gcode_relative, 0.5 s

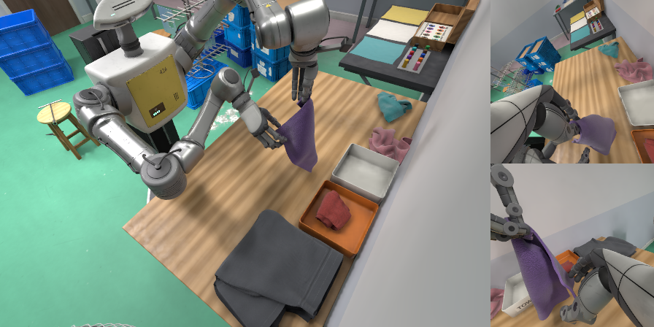R 622 78 1016, 50 51 -70, 65 -75 -8, 55, tips 13 15 134, 25 86 135, 6 86 135, -11 87 132. L 677 110 1153, 11 -23 -97, 41 -88 25, 0, tips 18 -46 133, 26 -61 136, 6 -59 134, -11 -55 132. Base. Camera 917 -448 1601, -41 47 -78, 80 59 -7

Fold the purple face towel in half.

T1 G91 G1 X0.0 Y0.0 Z0.0 A0.0 B0.0 C0.0 S41.3
T1 M100 (thumb) 1.0 4.7 0.0
T1 M100 (index) 0.0 -4.9 0.0
T1 M100 (middle) 0.0 -4.3 0.0
T1 M100 (ring) 0.0 -5.9 0.0
